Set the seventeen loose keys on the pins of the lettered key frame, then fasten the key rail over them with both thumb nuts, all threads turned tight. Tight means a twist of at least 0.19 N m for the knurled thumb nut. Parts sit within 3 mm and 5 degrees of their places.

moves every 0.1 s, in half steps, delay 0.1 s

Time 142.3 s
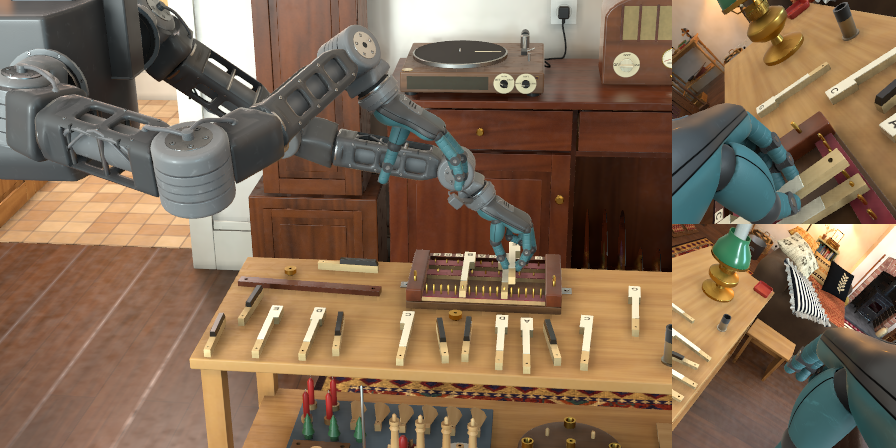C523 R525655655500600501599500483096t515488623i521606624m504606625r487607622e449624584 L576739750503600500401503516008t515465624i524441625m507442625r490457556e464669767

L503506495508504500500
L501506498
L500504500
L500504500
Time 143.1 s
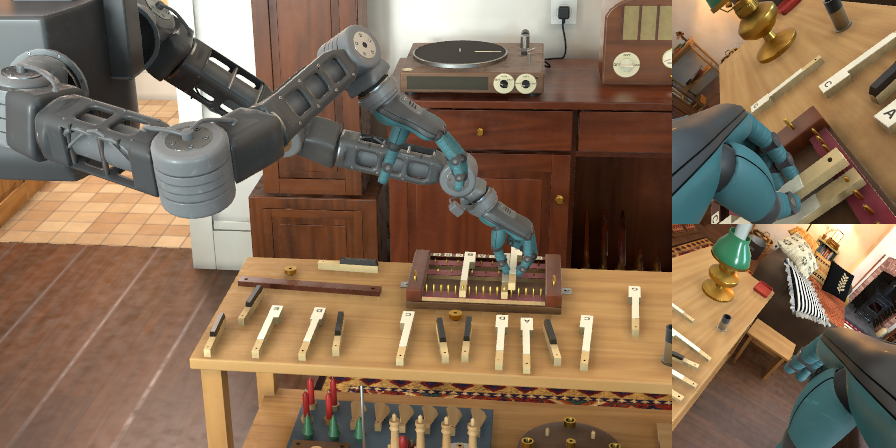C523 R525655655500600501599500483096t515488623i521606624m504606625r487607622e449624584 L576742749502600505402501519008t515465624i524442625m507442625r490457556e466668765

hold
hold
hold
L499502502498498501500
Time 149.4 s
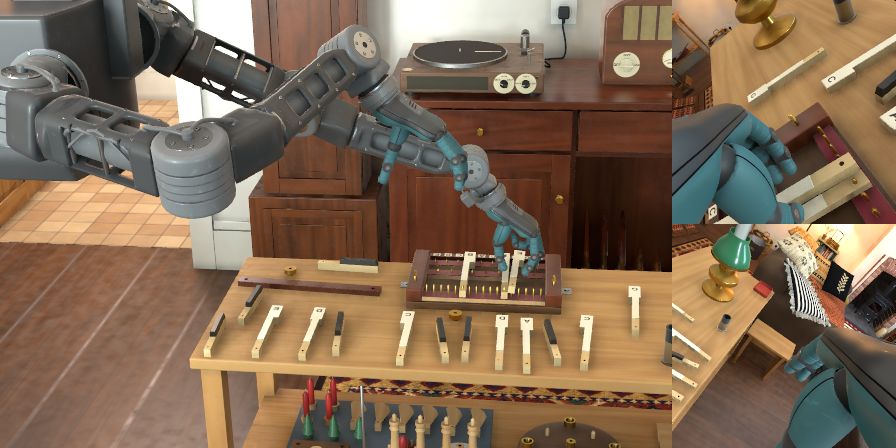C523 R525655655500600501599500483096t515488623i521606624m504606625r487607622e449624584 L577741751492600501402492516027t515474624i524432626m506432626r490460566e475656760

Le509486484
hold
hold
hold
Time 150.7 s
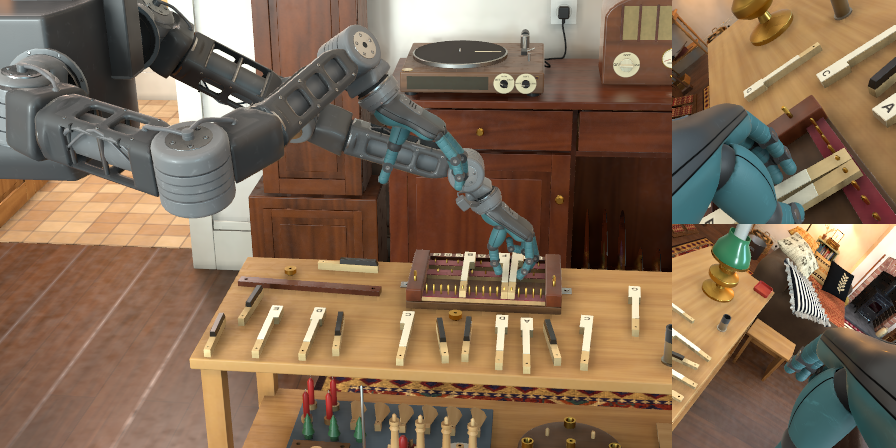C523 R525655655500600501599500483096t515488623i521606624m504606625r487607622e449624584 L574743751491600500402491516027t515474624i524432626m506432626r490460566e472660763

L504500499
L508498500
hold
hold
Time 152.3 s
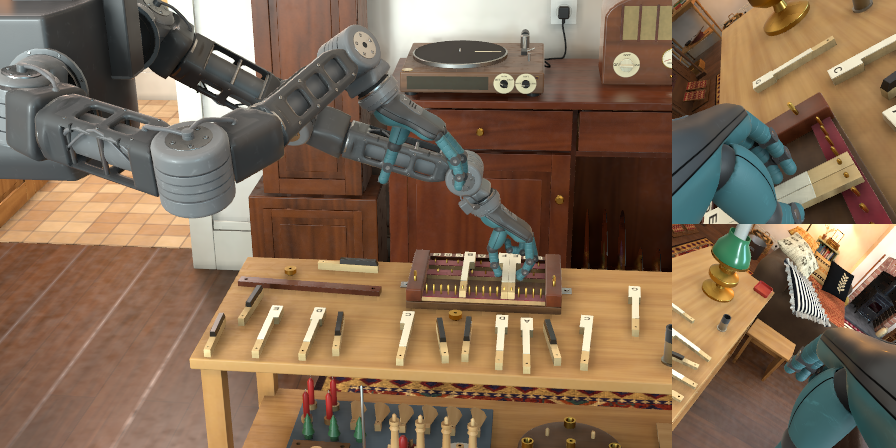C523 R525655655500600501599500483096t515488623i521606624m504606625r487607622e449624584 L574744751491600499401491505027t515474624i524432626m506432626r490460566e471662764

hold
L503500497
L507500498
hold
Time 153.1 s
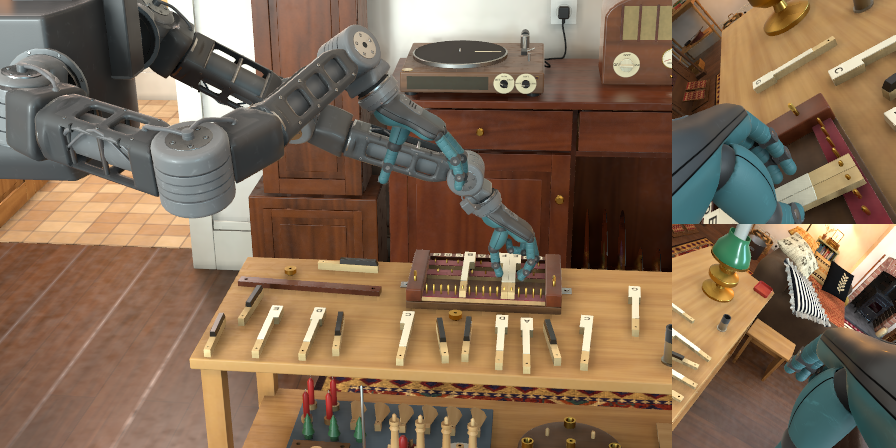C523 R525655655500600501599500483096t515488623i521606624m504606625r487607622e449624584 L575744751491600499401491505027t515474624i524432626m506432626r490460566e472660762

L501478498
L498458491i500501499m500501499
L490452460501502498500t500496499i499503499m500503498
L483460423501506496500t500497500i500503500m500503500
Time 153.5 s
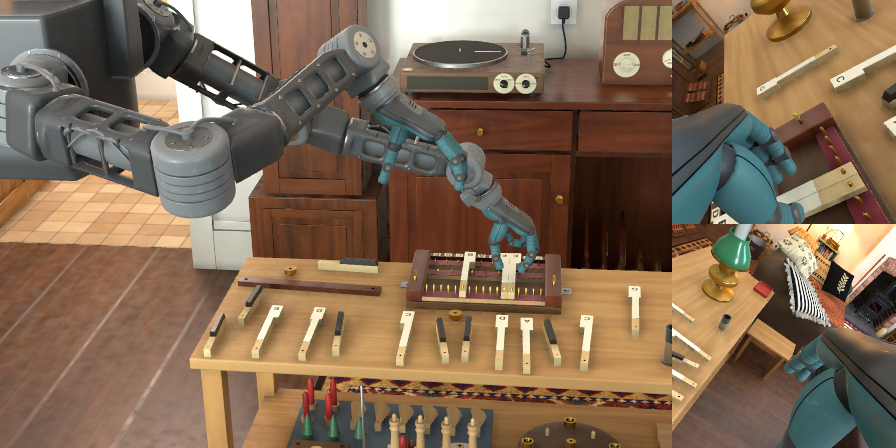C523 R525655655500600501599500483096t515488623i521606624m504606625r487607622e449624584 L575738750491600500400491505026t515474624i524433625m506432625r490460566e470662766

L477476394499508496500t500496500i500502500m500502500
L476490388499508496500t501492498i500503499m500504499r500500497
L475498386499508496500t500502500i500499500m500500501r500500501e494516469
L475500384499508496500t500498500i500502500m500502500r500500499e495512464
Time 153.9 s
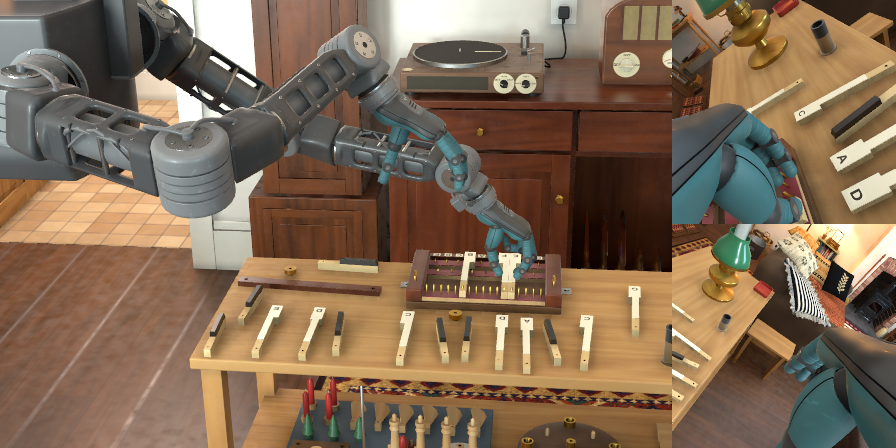C523 R525655655500600501599500483096t515488623i521606624m504606625r487607622e449624584 L570734729495600500401495510016t516467623i524436624m506436624r490460565e466668765

L475500386500508494500t500495499i499503500m500503499r500500498e497510458
L476504388500506494500t500503501i500498501m500500499r500500501
L478520397499506496500t500504501i500498501m500498501
L483536410499504498500m500497501
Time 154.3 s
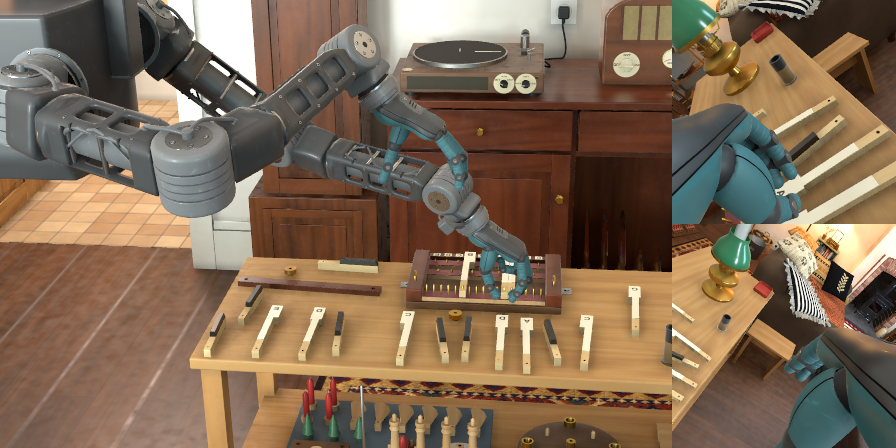C523 R525655655500600501599500483096t515488623i521606624m504606625r487607622e449623584 L565735705499600500401499515016t515467623i523436625m506437624r490460565e465670756

L488544443
L495540474i500501500
L499526496
hold
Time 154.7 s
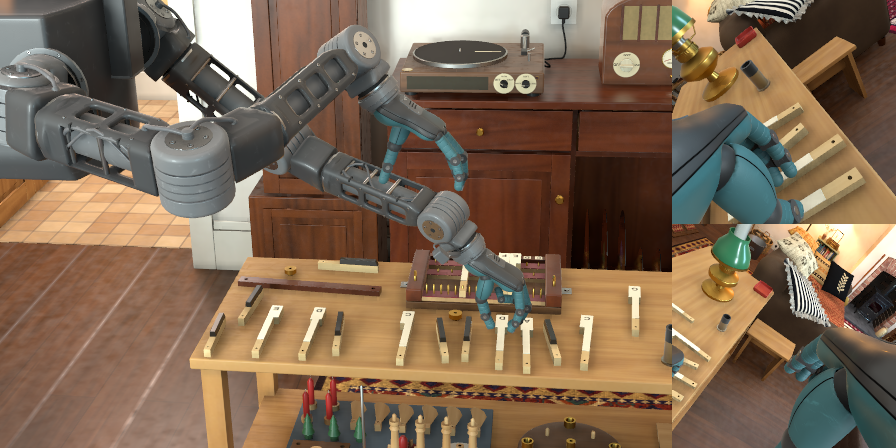C523 R525655655500600501599500483096t515488623i521606624m504606625r487607622e449624584 L563743695499600500401499516021t515471624i524435626m506435625r490460566e465669745

hold
hold
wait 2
L497518497
L495538497501500498500
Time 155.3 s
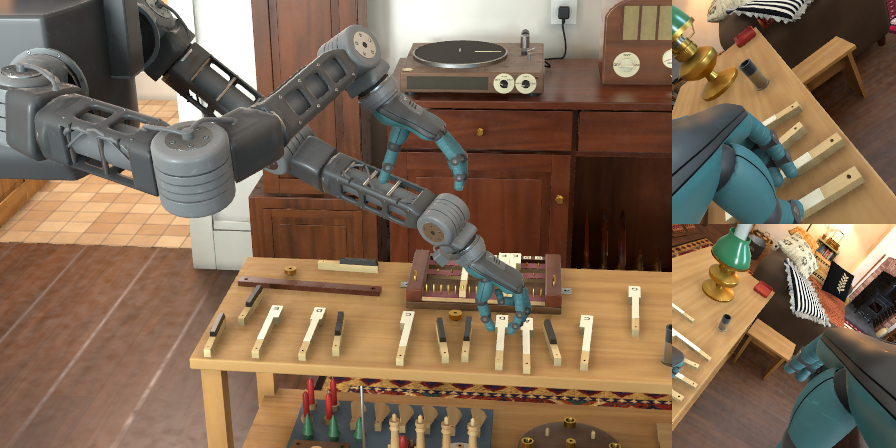C523 R525655655500600501599500483096t515488623i521606624m504606625r487607622e449624584 L563743695500600500401500517021t515472624i523436626m506435625r490460566e465669745

L495546497
L499538498t500495500i500506500m500504500
L502524499
L502512499t500495500i500506499m500504500
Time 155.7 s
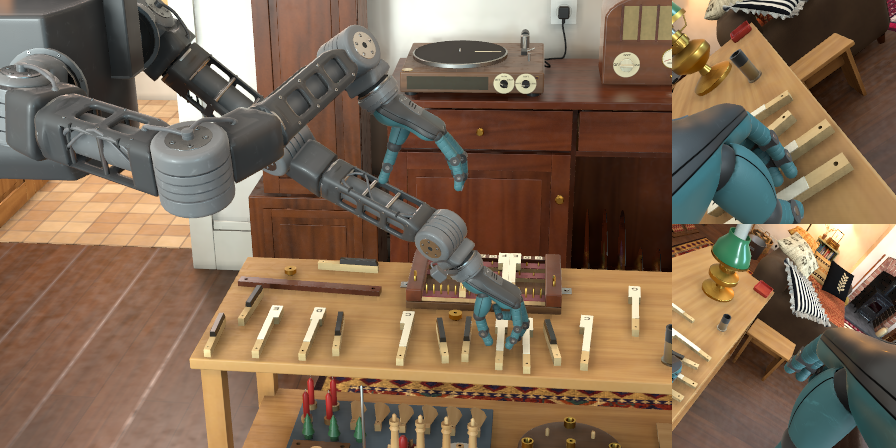C523 R525655655500600501599500483096t515488623i521606624m504606625r487607622e449624584 L562751695500600500401500517020t515471624i524436626m506436625r490460566e465667739

L500504500t500496500i500507499m500505500
Lt500501500i500503500
Li500501500m500505500
Lt500497499i500502499m500501500
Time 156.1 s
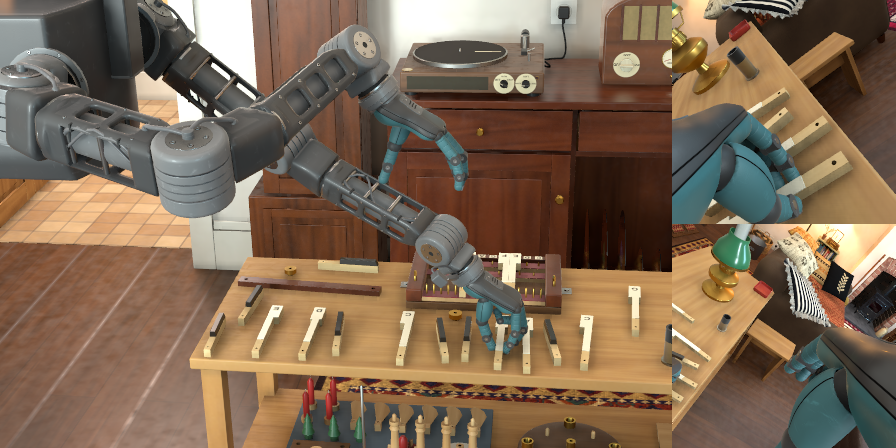C523 R525655655500600501599500483096t515488623i521606624m504606625r487607622e449624584 L563753694501600500401501517010t515468625i524442626m506441625r490460566e466666737

Lt500490498i499504499m500501499r500500499
Lt501485496i499506498m500503498r500500497
Lt501483495i498508497m499506497
Lr500500497
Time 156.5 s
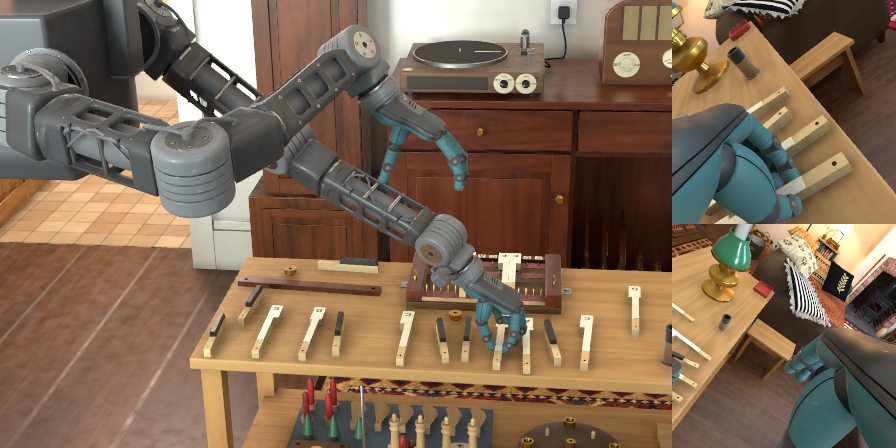C523 R525655655500600501599500483096t515488623i521606624m504606625r487607622e449624584 L563753694500600500401500517009t515466625i524443626m506442625r490460565e466666737

L500490500t502485495i498509497r500500497
L500472500
L498448506r500500497
L493426517
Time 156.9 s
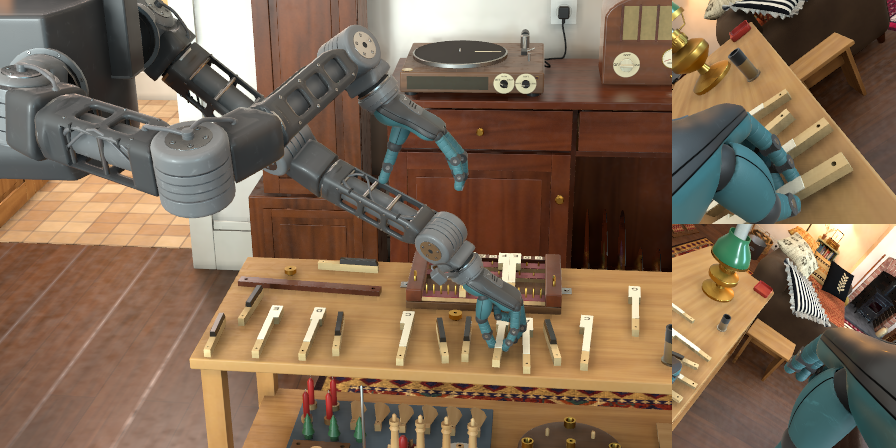C523 R525655655500600501599500483096t515488623i521606624m504606625r487607622e449624584 L563751694500600500401500517008t515466624i524443626m506442625r490460562e465668740

L485424540r500499497
L476438566e475526599
L468464589
L463486598r500499498
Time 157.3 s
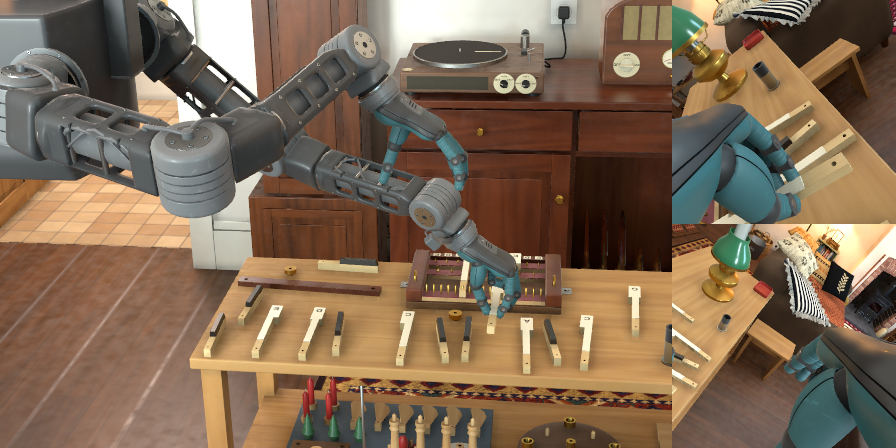C523 R525655655500600501599500483096t515488623i521606624m504606625r487607622e449624584 L560736702501600500401501516008t515466624i524443626m506442625r490459558e461674757

L463498600500500500500
L465500600
L466502603r500499499
L464502602500502500500
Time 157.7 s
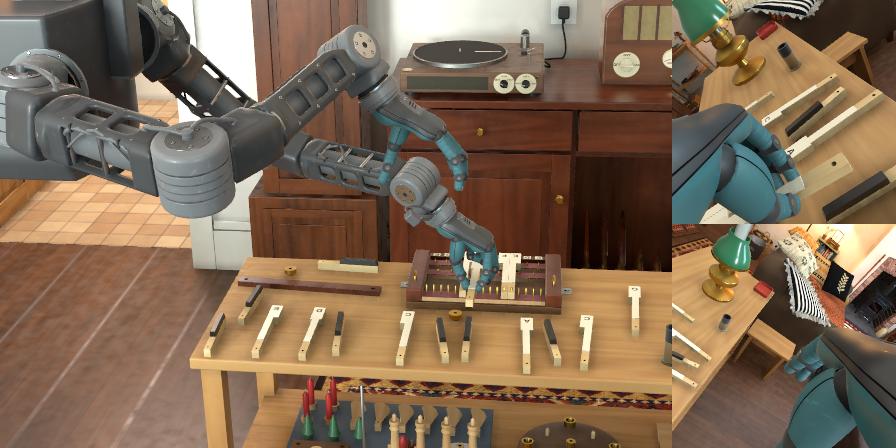C523 R525655655500600501599500483096t515488623i521606624m504606625r487607622e449624584 L552734725502600500401502516008t515466624i524443626m506442625r490458557e450677781

L463502600501502498500
L465500600e457478584
L469504591
L476508574
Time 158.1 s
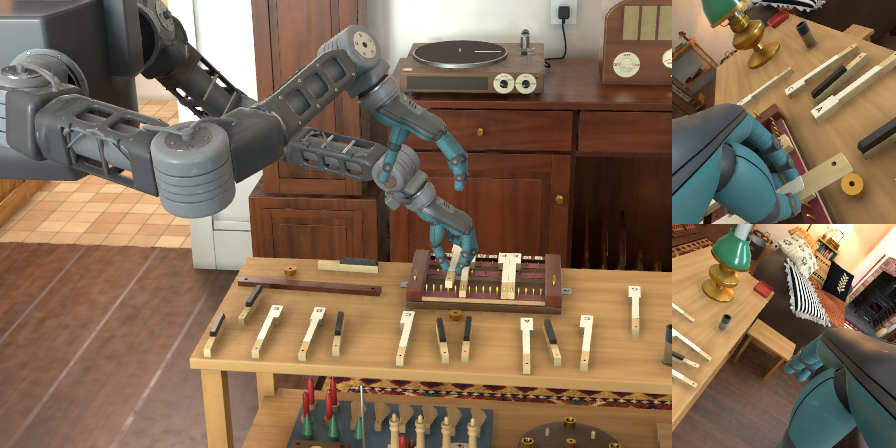C523 R525655655500600501599500483096t515488623i521606624m504606625r487607622e449624584 L545734744503600500402503517008t515466624i524443626m506442625r490457556e442675794

L483516547
L492526523
L498524508
L500514500
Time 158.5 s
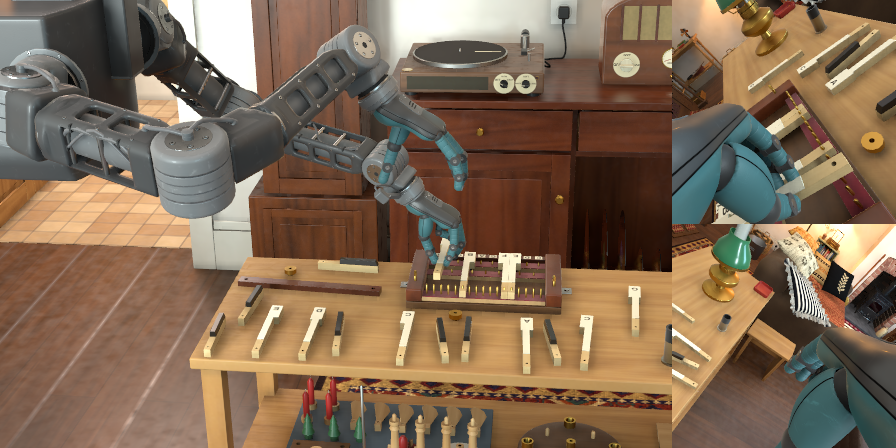C523 R525655655500600501599500483096t515488623i521606624m504606625r487607622e449624584 L542737755503600500402503517008t515466624i524443626m506442625r490457556e438672801

hold
hold
hold
L502502501500496500500
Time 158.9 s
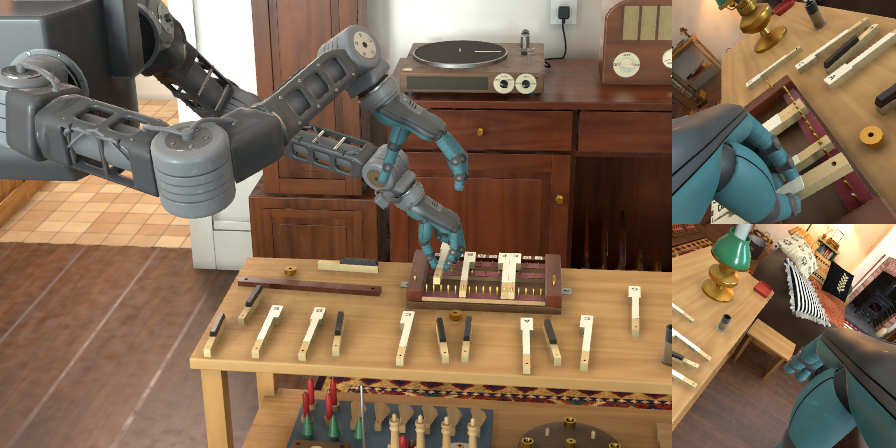C523 R525655655500600501599500483096t515488623i521606624m504606625r487607622e449624584 L542739755503600500402503517008t515466624i524443626m506442625r490457556e438673801

L505504503498492499500
L505506503498492499500
L505504503499494498500
L501504502501496498500
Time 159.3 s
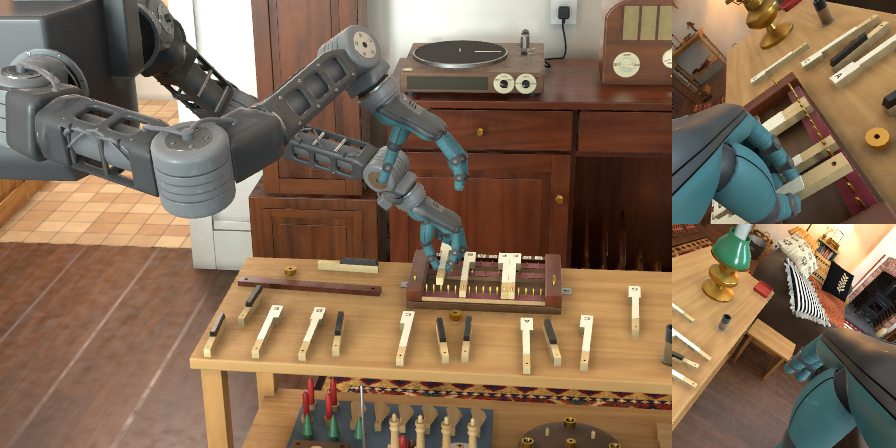C523 R525655655500600501599500483096t515488623i521606624m504606625r487607622e449624584 L543740756503600500401503513008t515466624i524443626m506442625r490457556e438674800

L500502500
hold
hold
L500502500
L501504498499500502500
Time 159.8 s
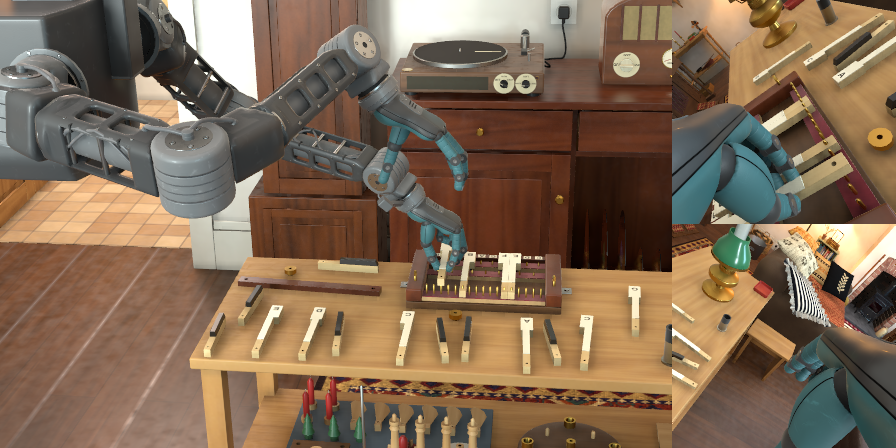C523 R525655655500600501599500483096t515488623i521606624m504606625r487607622e449624584 L543740756504600500401504511008t515466624i524443626m506442625r490457556e437674799

L501506498
L500508500
L500510500
L500512500
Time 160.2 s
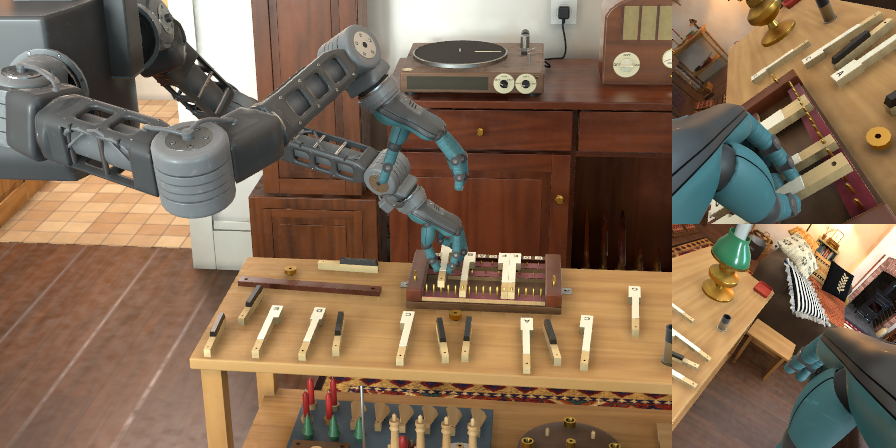C523 R525655655500600501599500483096t515488623i521606624m504606625r487607622e449624584 L543741756503600500401503511008t515466624i524443626m506442625r490457556e438675798

hold
L500502500
hold
Lt503486496i498510496m500507497
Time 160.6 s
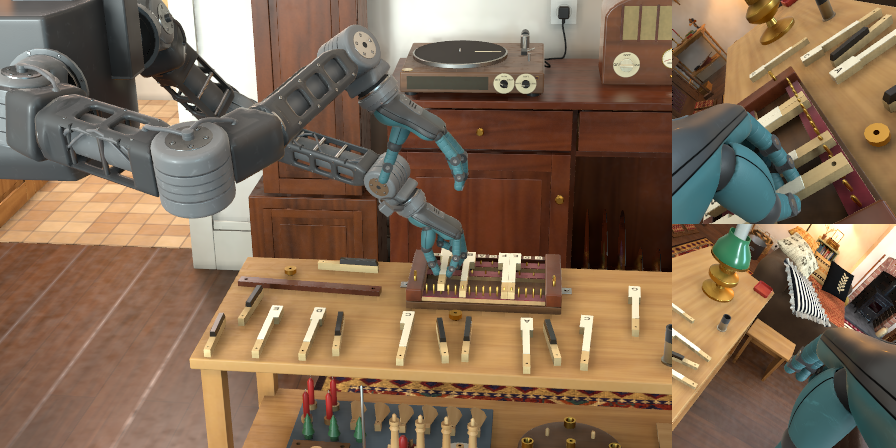C523 R525655655500600501599500483096t515488623i521606624m504606625r487607622e449624584 L543743755503600500401503511008t515466624i524443626m506442625r490457556e438675798

L500500500
L500504500
L500506500
L500510500500502500500
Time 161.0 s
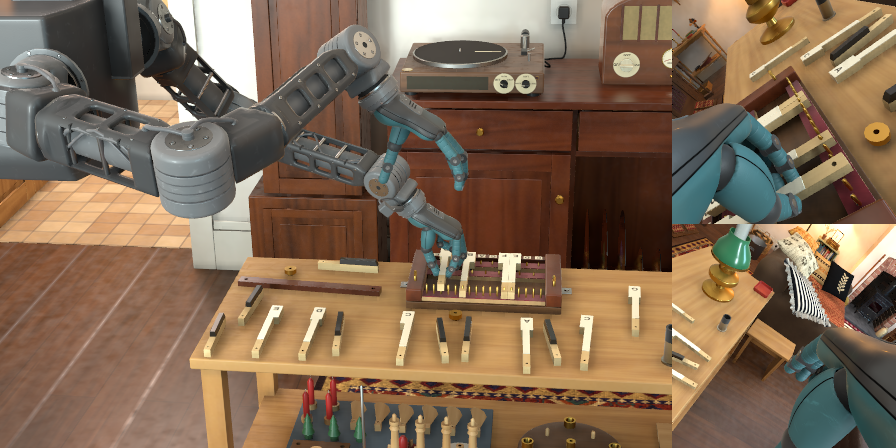C523 R525655655500600501599500483096t515488623i521606624m504606625r487607622e449624584 L543743756503600500401503511008t515467625i523444625m506443625r490457556e438675798

L500512500
L500510500
L501506498t502488497i499507498m500504498
Lt501496499i500502499m500501499
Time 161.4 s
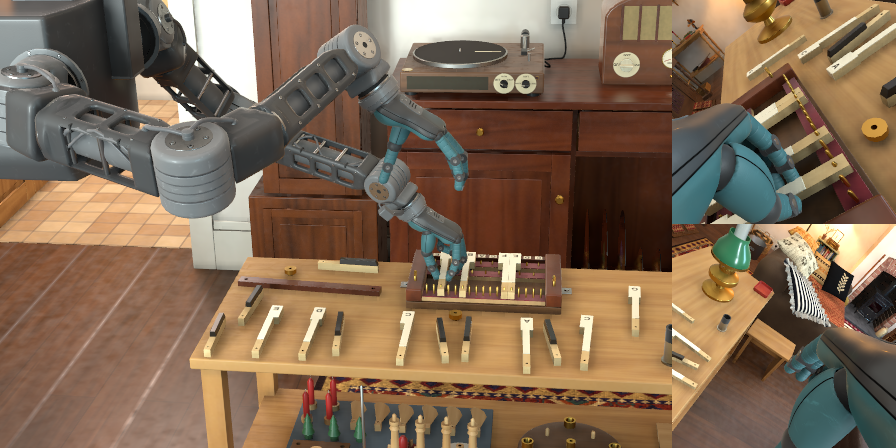C523 R525655655500600501599500483096t515488623i521606624m504606625r487607622e449624584 L543745756503600499401503512008t515467625i523444625m506443625r490457556e438675797

L500502500t500501500i500499500m500499500
Lt500503500i500497500m500497500
Lt500504500i500496500m500496500
hold
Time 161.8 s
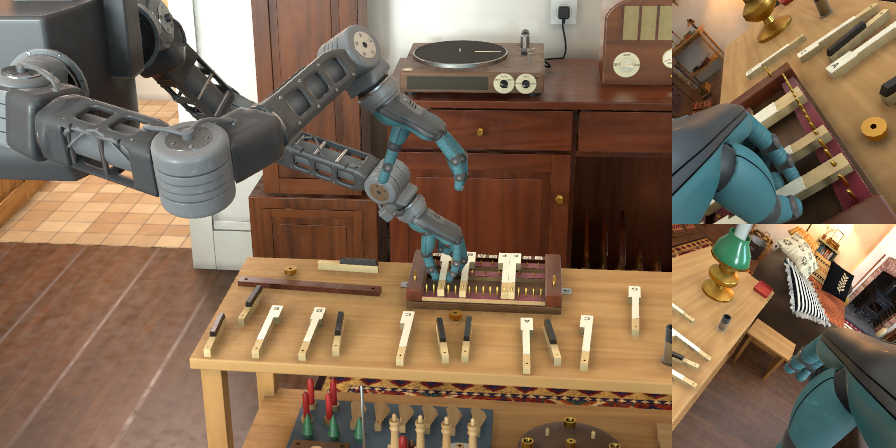C523 R525655655500600501599500483096t515488623i521606624m504606625r487607622e449624584 L543746755503600499401503512013t515469625i524441626m506441625r490457556e438676797

Lt500501500i500496500r500501502
Lm500499500r500501505
Lm500499500r500501505
Lt500499500r500501506
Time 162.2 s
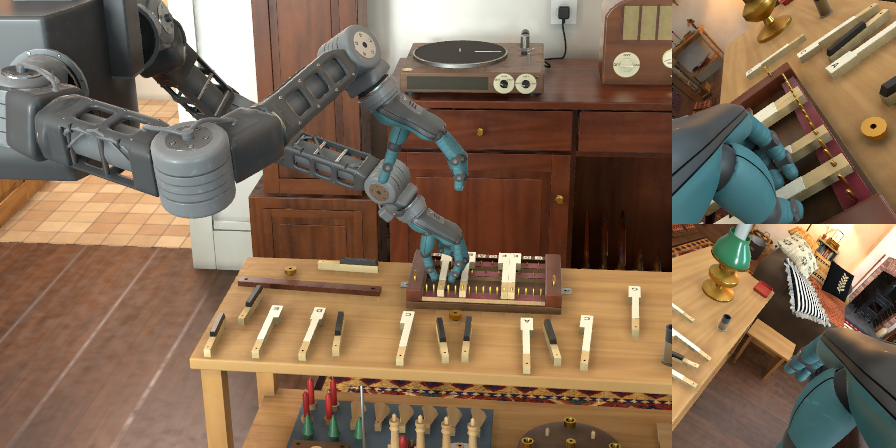C523 R525655655500600501599500483096t515488623i521606624m504606625r487607622e449624584 L543746755503600499401503512018t515471625i524437626m506438625r490458559e438676797

Lr500501505
Lr500501504
hold
L500496500
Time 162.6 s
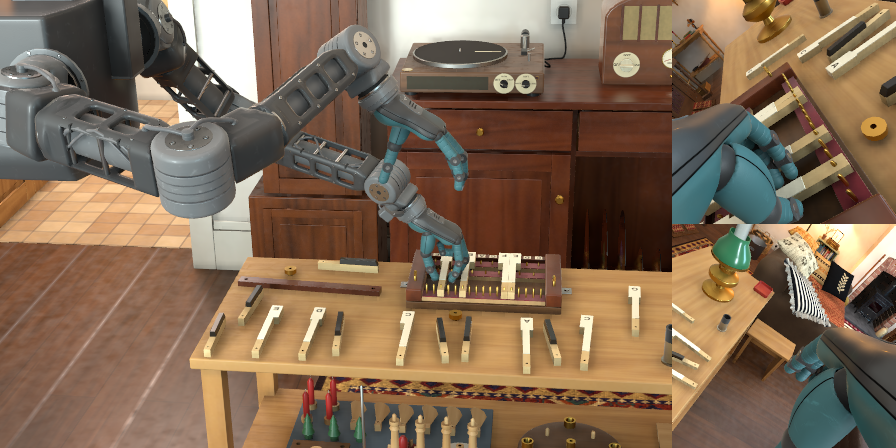C523 R525655655500600501599500483096t515488623i521606624m504606625r487607622e449624584 L543746755503600500401503512018t515470625i524437626m506437625r490459565e438676797

L500480500r500500501
L497464497t500501500i500498500m500498501
L489448478
L481444454m500498500
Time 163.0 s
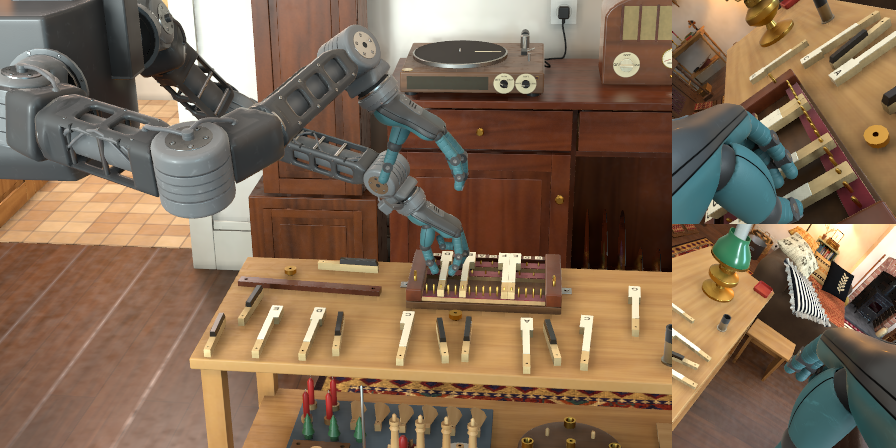C523 R525655655500600501599500483096t515488623i521606624m504606625r487607622e449624584 L543741755503600500401503512019t515470625i524436626m506436625r490459566e438675798

L470458426499502502500
L462480409
L460494402501504502500
L460498402
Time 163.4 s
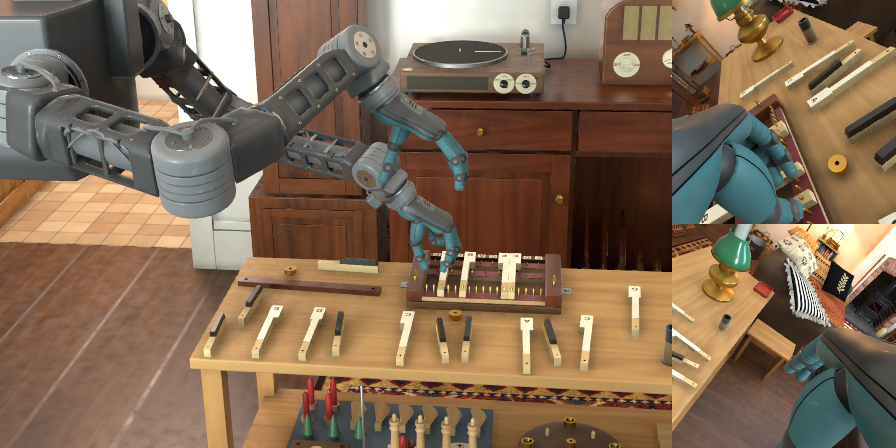C523 R525655655500600501599500483096t515488623i521606624m504606625r487607622e449624584 L536734739502600499401502513021t515471625i524435626m506435625r490459566e437677796

L462498403499504502500e503522459
L458500402499504502500e503522457
L460502402499504502500e503522451
L460508402e502524447
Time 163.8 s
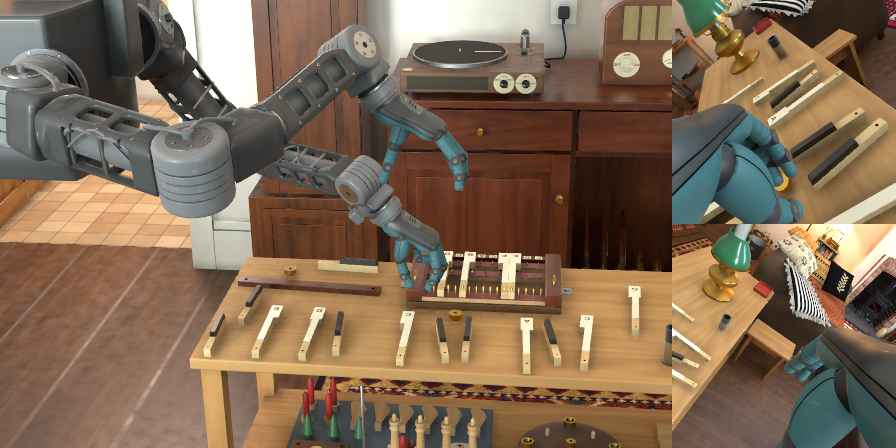C523 R525655655500600501599500483096t515488623i521606624m504606625r487607622e449624584 L528733719501600500401501516021t515471625i524435626m506435625r490459566e437682788

L465522414499502502500
L471538430
L482544458
L491538481
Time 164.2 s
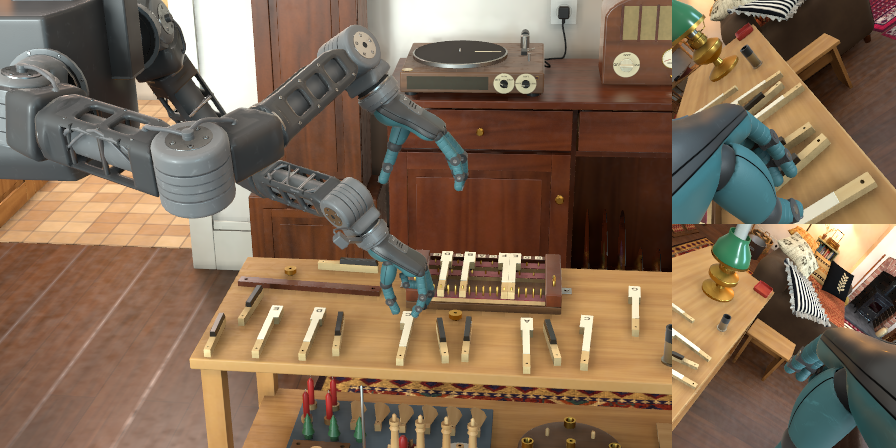C523 R525655655500600501599500483096t515488623i521606624m504606625r487607622e449624584 L521739703500600500401500517021t515471625i524435626m506435625r490459566e437686777

L499522498
L500508500
hold
hold
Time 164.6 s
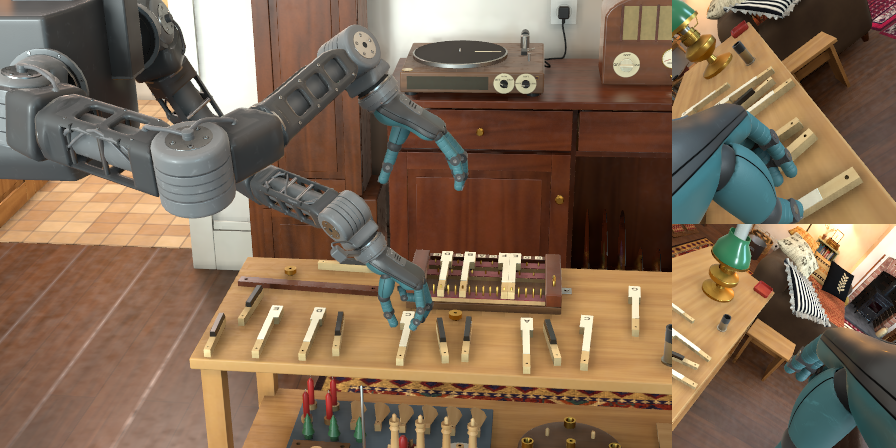C523 R525655655500600501599500483096t515488623i521606624m504606625r487607622e449624584 L520743701500600500401500517021t515471625i524435626m506435625r490459566e436688774

L500520500
L499538498
L497546497502500499500
L499540498t500493500i500506500m500505500
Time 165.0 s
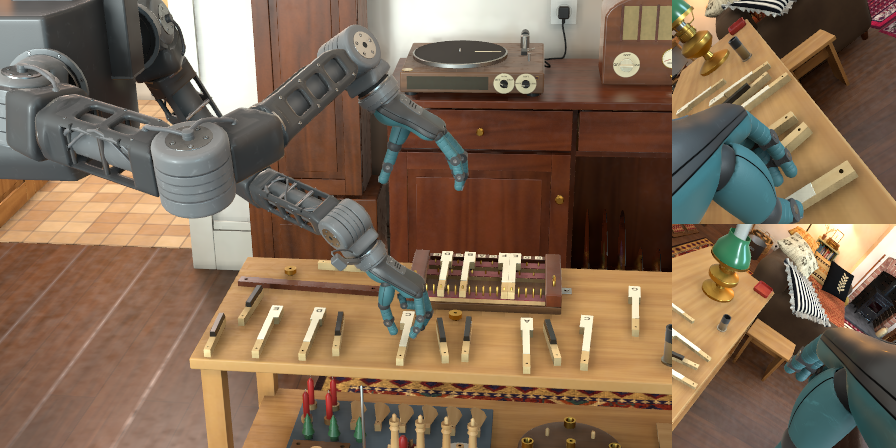C523 R525655655500600501599500483096t515488623i521606624m504606625r487607622e449624584 L520748701500600500401500517021t515471625i524435626m506435625r490459566e435688773

L502526501500500500500
L502512501t500493500i500506500m500505500
Lt500493499i500506499m500505500
Lt500499499i500501499m500505500
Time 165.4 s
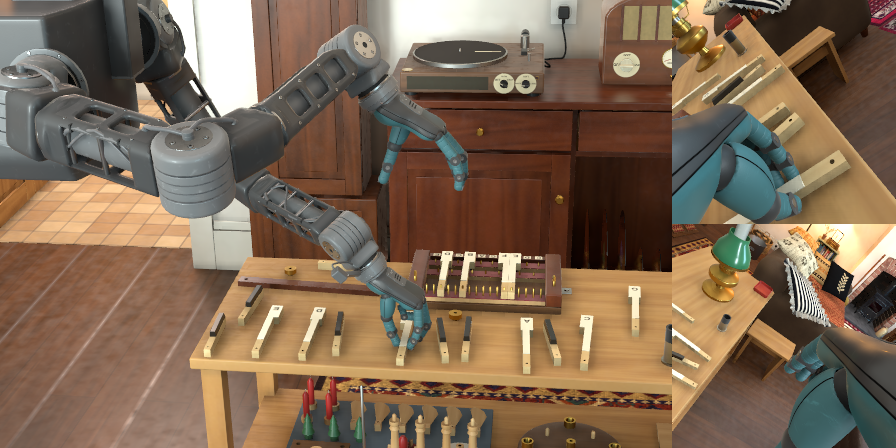C523 R525655655500600501599500483096t515488623i521606624m504606625r487607622e449624584 L520753701500600500401500517011t515466625i524440626m506440625r490459566e435689772

Lt500495498i499503499m500501499
Lt501489497i499505499m500502498r500500499
Lt502483495i498507498m500504497r500500497
Lt502482494i498508497m499506497
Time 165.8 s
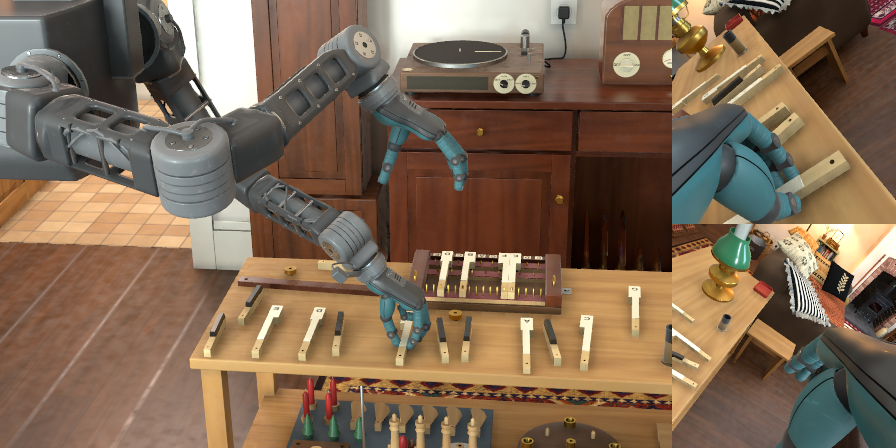C523 R525655655500600501599500483096t515488623i521606624m504606625r487607622e449624584 L520753701500600500401500517009t515465625i524441626m506440625r490459566e435689772

L500498500t502484495i498509497m499507497r500500497
L500482500r500500497
L499462502
L506438510r500500497
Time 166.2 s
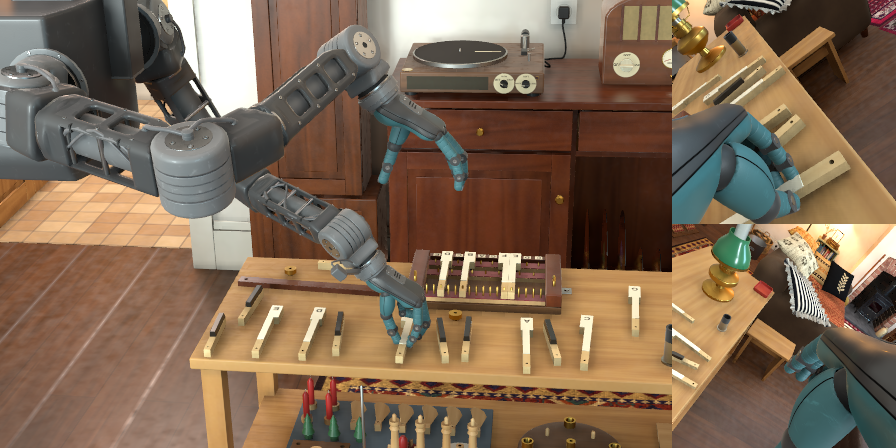C523 R525655655500600501599500483096t515488623i521606624m504606625r487607622e449624584 L520750701500600500401500517008t514464625i524441626m506440625r490459562e435689772

L513424522
L525426544r500499497e518478542
L536444566501500498500
L546470585
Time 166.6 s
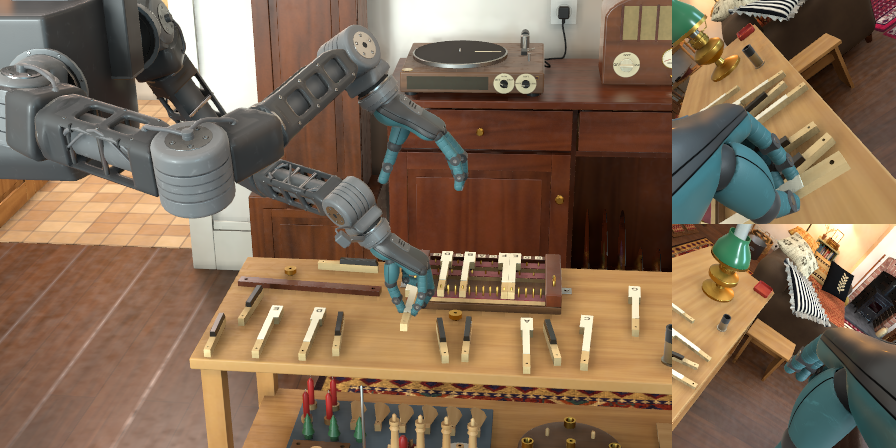C523 R525655655500600501599500483096t515488623i521606624m504606625r487607622e449624584 L523736707500600500401500517008t514464625i524441626m506440625r490459558e437686778

L546490589r500499498
L550500592
L550500592501498498500
L550500592
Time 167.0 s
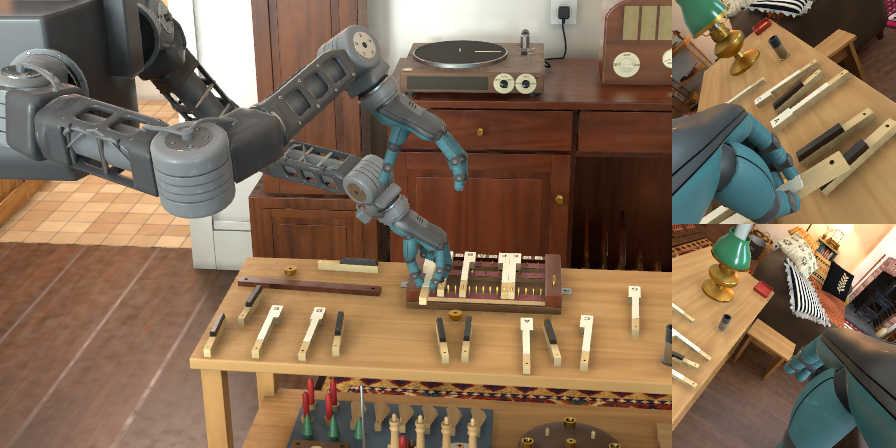C523 R525655655500600501599500483096t515488623i521606624m504606625r487607622e449624584 L534734726501600500401501517008t514464625i524441626m506440625r490458556e439681787

L550502592
L550502592499500498500
L547500587
L538504572
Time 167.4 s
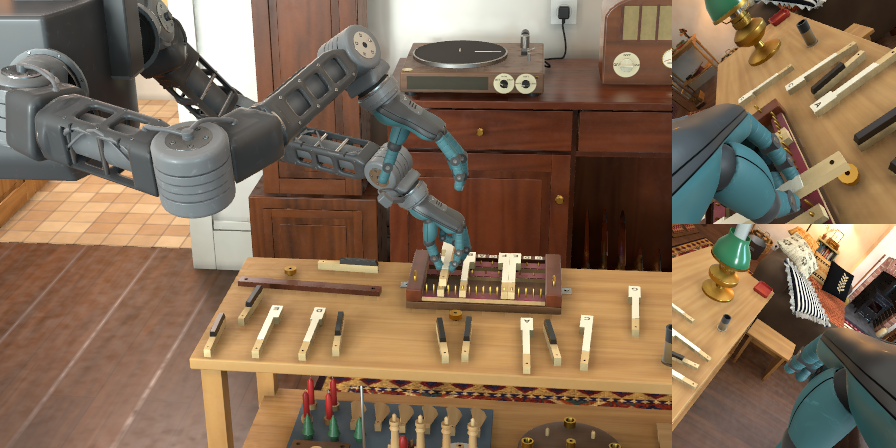C523 R525655655500600501599500483096t515488623i521606624m504606625r487607622e449624584 L544734745503600500401503516008t514464625i524441626m506440625r490458556e441676794

L529510553
L517522529
L507526512
L500520500
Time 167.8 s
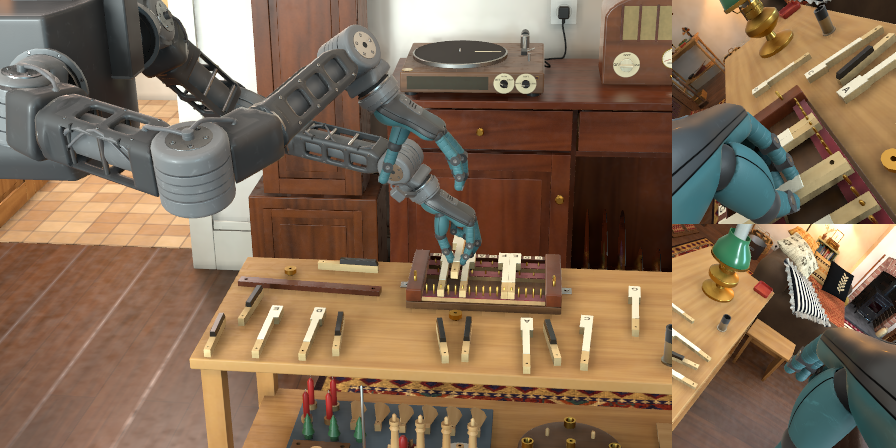C523 R525655655500600501599500483096t515488623i521606624m504606625r487607622e449624584 L549737755503600499401503516008t514464625i524441626m506440625r490458556e443673796

hold
hold
L499500502
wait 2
L502506501500496500500
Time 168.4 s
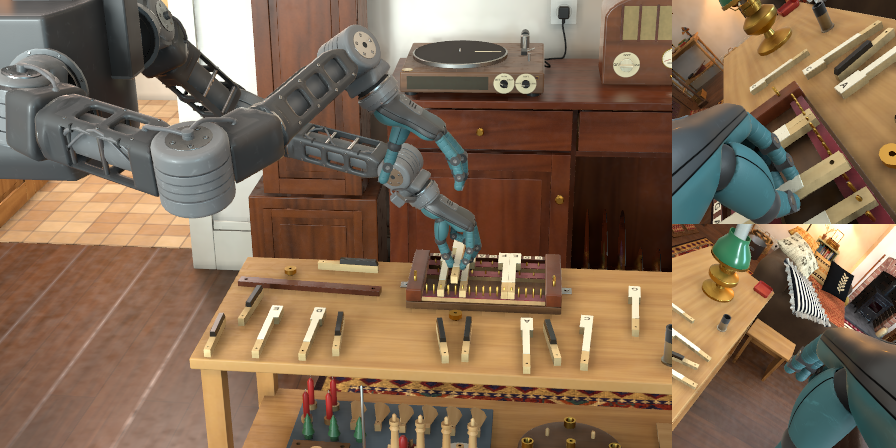C523 R525655655500600501599500483096t515488623i521606624m504606625r487607622e449624584 L549739755503600500401503516008t514464625i524441626m506440625r490458556e443674796

L502512501500494500500
L501512498
L501508498
L500506500
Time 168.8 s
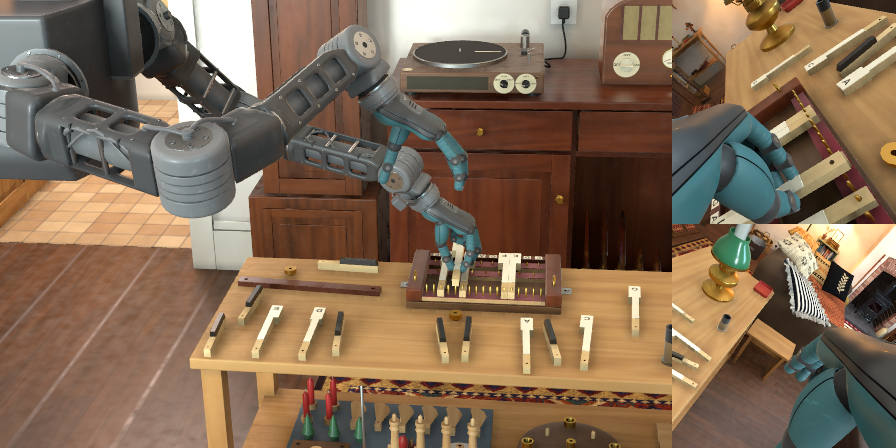C523 R525655655500600501599500483096t515488623i521606624m504606625r487607622e449624584 L549740755503600500401503514008t514464625i524441626m506440625r490458556e443675794

L500508500
L500512500
L501512498e504498499
L500508500
